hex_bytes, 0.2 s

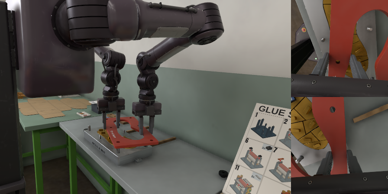R 12 299 815, 0 100 -2, 94 1 33, 31. L -140 297 867, 1 100 0, 95 -1 33, 45. Base. Camera 399, 1 19 98, 100 -3 0

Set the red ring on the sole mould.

9FA78F8497EF80C5F9FFF8E16D38477ED80C5F0ADC800800800
